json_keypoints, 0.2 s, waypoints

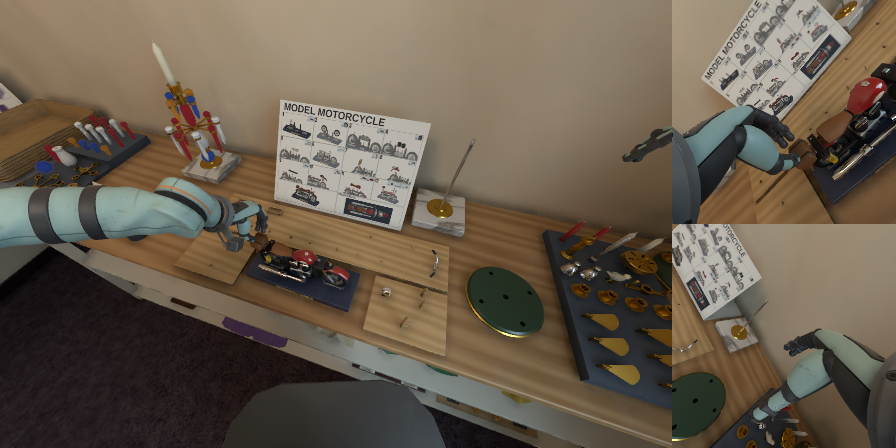R 377 -456 1149, 0 0 -100, 100 0 0, 81, tips 13 -10 103, 18 89 104, 3 90 105. L 468 163 925, 0 0 -100, -92 40 0, 16, tips 13 -25 104, 20 -54 105, 6 -53 105. Base. Head -2 44. Camera 139 -4 1363, 62 -2 -78, -3 -100 0
{"right": {"points": [377.2, -456.6, 1268.6, 326.5, -456.1, 1148.8, 427.1, -456.1, 1148.4], "thumb": [12.6, -10.3, 103.3], "index": [17.8, 89.0, 104.3], "middle": [3.4, 89.6, 105.3]}, "left": {"points": [467.3, 163.1, 1045.5, 451.1, 170.1, 925.4, 484.3, 155.6, 925.5], "thumb": [12.9, -24.8, 104.0], "index": [20.2, -53.8, 104.9], "middle": [5.6, -53.5, 104.9]}, "base": [0.0, 0.0, 0.000], "head": [-0.034, 0.769]}

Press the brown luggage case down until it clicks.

{"right": {"points": [376.7, -456.3, 1268.6, 326.3, -456.2, 1148.7, 426.9, -456.2, 1148.6]}, "left": {"points": [467.5, 163.9, 1039.0, 456.0, 168.9, 919.0, 479.8, 158.4, 919.1], "thumb": [13.0, -27.2, 104.1], "index": [19.8, -51.1, 105.1], "middle": [5.5, -51.8, 104.8]}, "base": [0.4, 0.0, 0.000], "head": [-0.033, 0.769]}
